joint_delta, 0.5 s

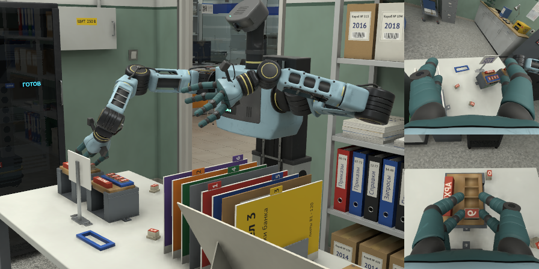R joints 98 24 -116 74 -106 102 48, 556 -286 133, 1 -68 -73, -100 0 -1, 24, tips 19 -20 131, 19 20 131, -19 21 132, -19 -20 131. L joints 60 90 -40 136 -101 40 -42, 495 212 377, 80 -46 -38, -34 -88 33, 112, tips 19 66 131, 19 -66 131, -19 -66 131, -19 66 131. Torso joints 680. Base. Camera 1362 1281 596, -63 -75 -21, -77 64 1

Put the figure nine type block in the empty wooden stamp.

R494498498496497494502504t500495500i500505500m500500498r500499499 L500499500499499501500500
